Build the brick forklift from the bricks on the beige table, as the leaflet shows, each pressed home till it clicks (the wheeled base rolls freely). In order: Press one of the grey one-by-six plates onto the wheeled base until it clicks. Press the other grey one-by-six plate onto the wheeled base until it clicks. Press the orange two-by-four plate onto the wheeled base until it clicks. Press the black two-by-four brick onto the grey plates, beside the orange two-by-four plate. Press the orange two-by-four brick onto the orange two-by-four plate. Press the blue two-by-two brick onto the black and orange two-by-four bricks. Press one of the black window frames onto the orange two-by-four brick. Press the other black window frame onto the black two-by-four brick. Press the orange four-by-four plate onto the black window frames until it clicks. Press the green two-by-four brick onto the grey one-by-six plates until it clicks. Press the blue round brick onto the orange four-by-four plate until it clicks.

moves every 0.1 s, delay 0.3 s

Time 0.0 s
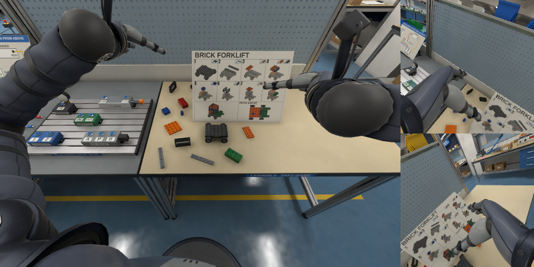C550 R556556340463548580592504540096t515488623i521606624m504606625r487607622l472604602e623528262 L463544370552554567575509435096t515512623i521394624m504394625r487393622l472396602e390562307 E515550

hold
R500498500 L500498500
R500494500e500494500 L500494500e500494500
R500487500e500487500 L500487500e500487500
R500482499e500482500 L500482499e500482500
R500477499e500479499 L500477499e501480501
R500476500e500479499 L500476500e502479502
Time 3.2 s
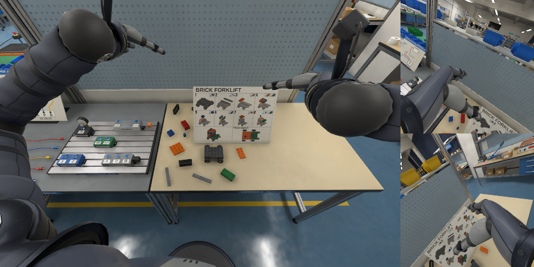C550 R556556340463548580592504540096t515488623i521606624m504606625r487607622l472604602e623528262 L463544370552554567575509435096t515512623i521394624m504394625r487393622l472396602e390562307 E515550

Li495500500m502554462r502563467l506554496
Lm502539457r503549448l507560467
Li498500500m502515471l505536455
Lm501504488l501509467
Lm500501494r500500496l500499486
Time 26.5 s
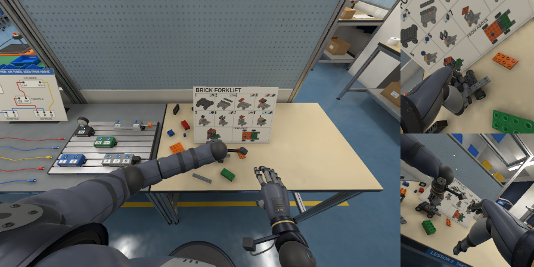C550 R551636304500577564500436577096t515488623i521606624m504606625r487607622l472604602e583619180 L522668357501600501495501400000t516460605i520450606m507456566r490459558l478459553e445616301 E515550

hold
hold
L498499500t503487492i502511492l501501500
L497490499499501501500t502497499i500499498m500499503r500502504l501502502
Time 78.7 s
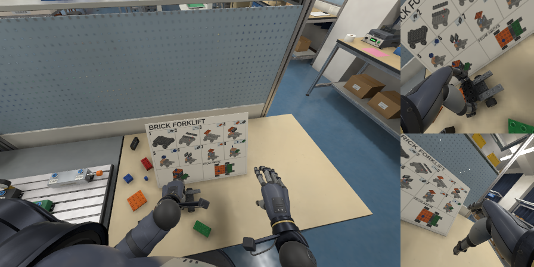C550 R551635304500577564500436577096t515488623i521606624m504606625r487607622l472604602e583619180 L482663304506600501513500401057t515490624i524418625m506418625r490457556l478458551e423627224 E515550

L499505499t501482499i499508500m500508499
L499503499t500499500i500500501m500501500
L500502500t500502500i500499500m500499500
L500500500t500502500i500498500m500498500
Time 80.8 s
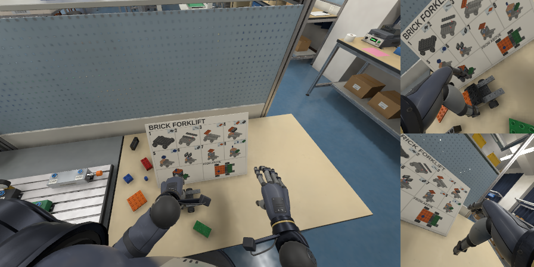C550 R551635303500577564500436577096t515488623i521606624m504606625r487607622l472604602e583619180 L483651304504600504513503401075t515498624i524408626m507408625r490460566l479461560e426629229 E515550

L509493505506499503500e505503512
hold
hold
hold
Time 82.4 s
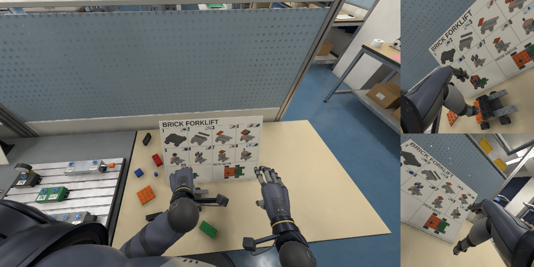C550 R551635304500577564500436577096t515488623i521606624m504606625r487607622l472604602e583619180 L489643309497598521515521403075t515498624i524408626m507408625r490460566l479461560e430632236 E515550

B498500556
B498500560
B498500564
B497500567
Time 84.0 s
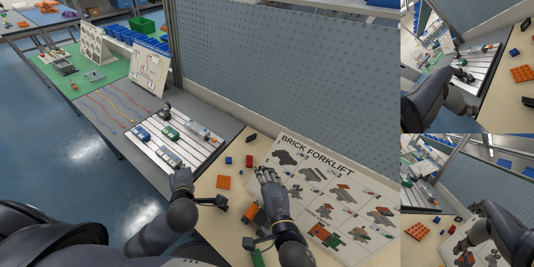C550 R551635304500577564500436577096t515488623i521606624m504606625r487607622l472604602e584619183 L489643308497598521515521403075t515498624i524408626m507408625r490460566l479461560e429632233 E515550

B497500585
B497500584
B496500583
B496500581
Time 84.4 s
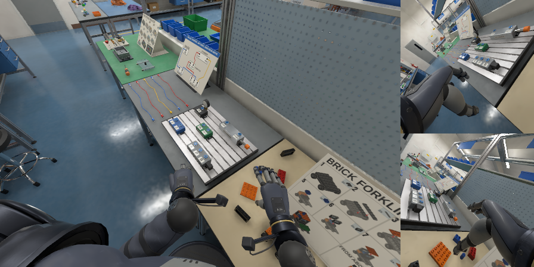C550 R551635304500577564500436577096t515488623i521606624m504606625r487607622l472604602e583619180 L489643308497598521515521403075t515498624i524408626m507408625r490460566l479461560e430632235 E515550

B497500579
B498500577
B497500575
B497500572
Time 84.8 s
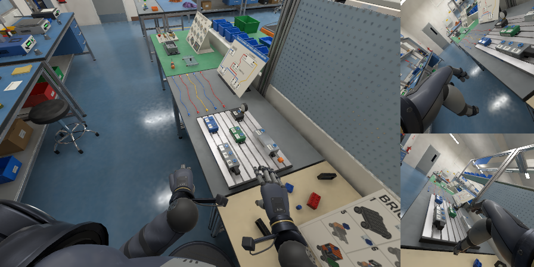C550 R551635304500577564500436577096t515488623i521606624m504606625r487607622l472604602e583619180 L489643308497598521515521403075t515498624i524408626m507408625r490460566l479461560e430632236 E515550

B497500568
B498500565
R501500500 B498500561
B498500557
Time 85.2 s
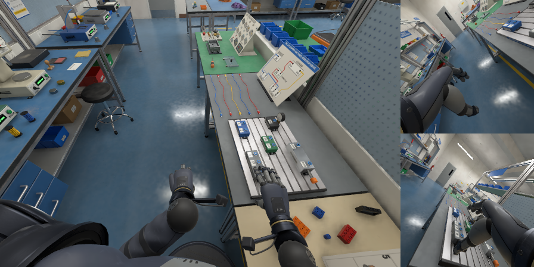C550 R551635304500577564500436577096t515488623i521606624m504606625r487607622l472604602e583619182 L489643308497598521515521403075t515498624i524408626m507408625r490460566l479461560e429632234 E515550

L501500500 B498500553
B498500549
B498500544
B498501539
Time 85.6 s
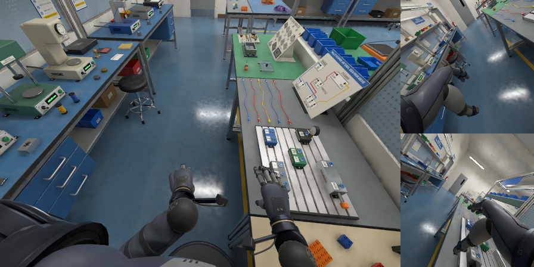C550 R551636304500577564500436577096t515488623i521606624m504606625r487607622l472604602e583619180 L489643308497598521515521403075t515498624i524408626m507408625r490460566l479461560e430632235 E515550

B499501534
B499501530
B499501525
R500500499 B499501519
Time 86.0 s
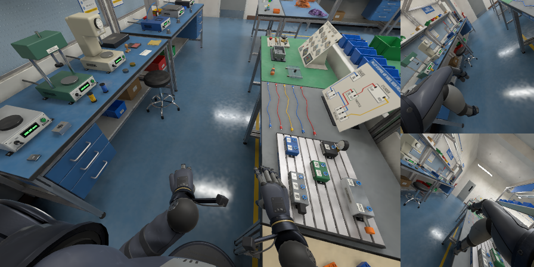C550 R551635304500577564500436577096t515488623i521606624m504606625r487607622l472604602e583619180 L489643308497598521515521403075t515498624i524408626m507408625r490460566l479461560e430632236 E515550

B499501514
R501499499 L501500500 B499501509
hold
B496501501
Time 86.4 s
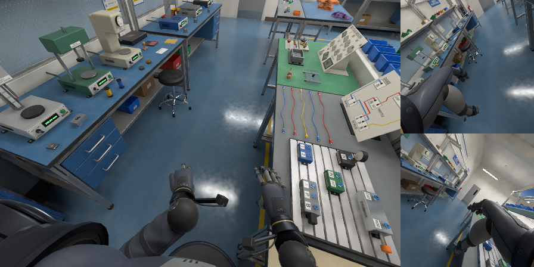C550 R551636303500577564500436577096t515488623i521606624m504606625r487607622l472604602e583619180 L489643308497598521515521403075t515498624i524408626m507408625r490460566l479461560e430632235 E515550

B487501500
B476501501
B467500506
B458500509
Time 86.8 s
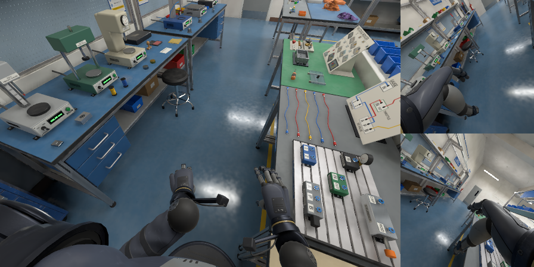C550 R551636303500577564500436577096t515488623i521606624m504606625r487607622l472604602e582619177 L489643308497598520515521403075t515498624i524408626m507408625r490460566l479461560e430632234 E515550

B451500508
B444499507
B439499507
B436499506
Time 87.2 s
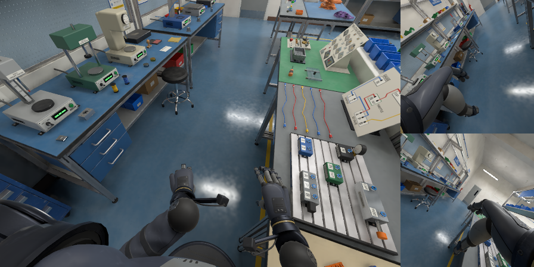C550 R551635303500577564500436577096t515488623i521606624m504606625r487607622l472604602e582619177 L489643308497598520515521403075t515498624i524408626m507408625r490460566l479461560e430632232 E515550

B434499505
R500500500 B433498505
B434498504
B437499501
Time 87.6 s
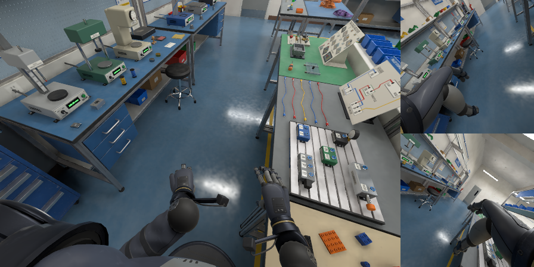C550 R551635303500577564500436577096t515488623i521606624m504606625r487607622l472604602e583619180 L489643308497598521515521403075t515498624i524408626m507408625r490460566l479461560e430632236 E515550

B441499499
B446499500
B453499500
B462499499
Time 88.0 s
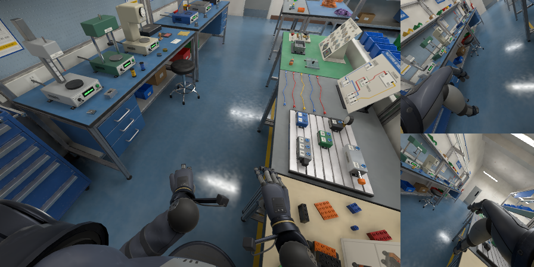C550 R551635304500577564500436577096t515488623i521606624m504606625r487607622l472604602e583619180 L489643309497598521515521403075t515498624i524408626m507408625r490460566l479461560e430632236 E515550

B471499499
B481499498
B491499498
B498499494
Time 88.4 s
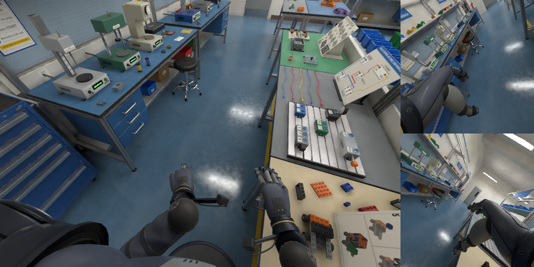C550 R552635304500576564500436576096t515488623i521606624m504606625r487607622l472604602e583619181 L490643309497598521515521403075t515498624i524408626m507408625r490460566l479461560e430632236 E515550

B500499484
B501499471
B501499458
R501500498 L501499499 B500499448
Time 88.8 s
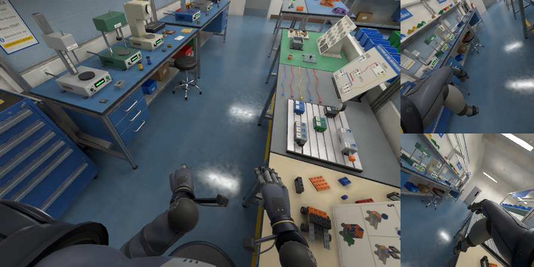C550 R551635303500577564500436577096t515488623i521606624m504606625r487607622l472604602e583619179 L489643308497598521515521403075t515498624i524408626m507408625r490460566l479461560e430632236 E515550

B500499439
L501500500 B500499432
B500499428
B500499426
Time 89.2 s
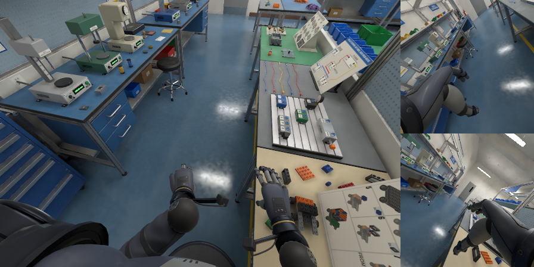C550 R552635303500577564500436577096t515488623i521606624m504606625r487607622l472604602e582619177 L490643309497598521515521403075t515498624i524408626m507408625r490460566l479461560e431632237 E515550

B500499427
B499499431
B499499438
B500499446
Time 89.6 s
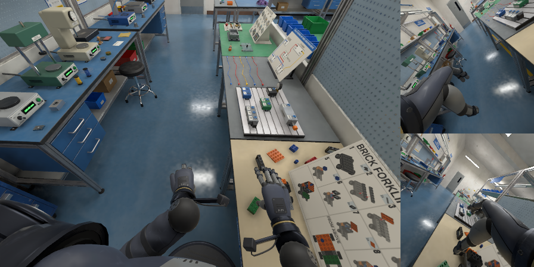C550 R552635303500577564500436577096t515488623i521606624m504606625r487607622l472604602e583619179 L490643308497598521515521403075t515498624i524408626m507408625r490460566l479461560e431632236 E515550

B500499457
B500499469
L499500500 B499499482
hold
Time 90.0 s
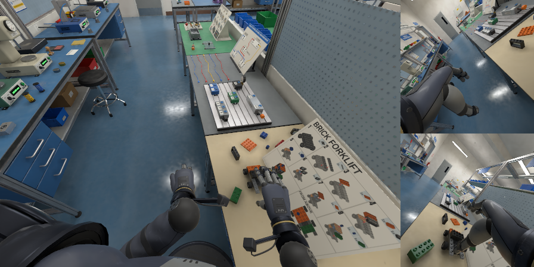C550 R552635303500577564500436577096t515488623i521606624m504606625r487607622l472604602e582619179 L490643309497598521515521403075t515498624i524408626m507408625r490460566l479461560e431632237 E515550

R499499500
L499500500
R499500501
hold
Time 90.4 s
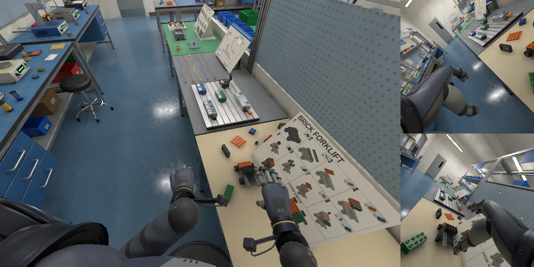C550 R552635303500577564500436577096t515488623i521606624m504606625r487607622l472604602e583619180 L490643308497598521515521403075t515498624i524408626m507408625r490460566l479461560e431632236 E515550

hold
B500500500
E486500
E459500
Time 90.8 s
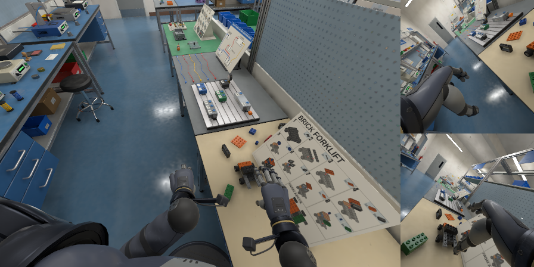C550 R551635303500577564500436577096t515488623i521606624m504606625r487607622l472604602e583619180 L489643308497598521515521403075t515498624i524408626m507408625r490460566l479461560e430632236 E515550

E425501
E397501
E382501
E384501
E404501
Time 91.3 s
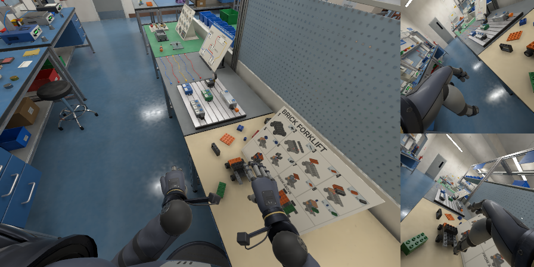C550 R536635312487577563484436575096t515488623i521606624m504606625r487607622l472604602e591619197 L474643305493598520534521408075t515498624i524408626m507408625r490460566l479461560e430632221 E503550

E437501
hold
hold
hold
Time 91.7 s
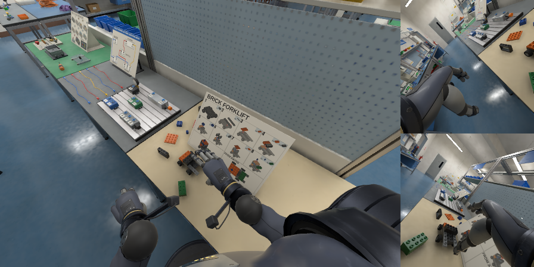C550 R494635319460577550452436560096t515488623i521606624m504606625r487607622l472604602e596619242 L442643284485598514572521434075t515498624i524408626m507408625r490460566l479461560e442632190 E476550

hold
hold
hold
hold
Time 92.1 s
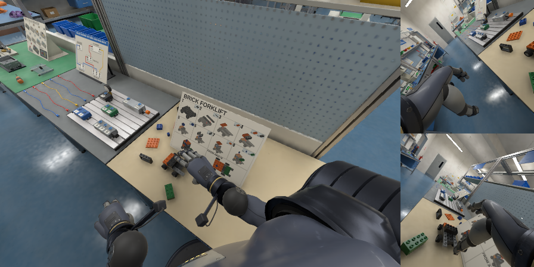C550 R487635318456577547448436556096t515488623i521606624m504606625r487607622l472604602e595619249 L439643280484598513576521439075t515498624i524408626m507408625r490460566l479461560e445632186 E472550

hold
Ri501500500m501500500r500484501l500495502
Ri502500500r500456492l502471507
Ri502500500m502500500r502439465l506443491
Rr503455448l507443463
Rl504470455
Rl500494469
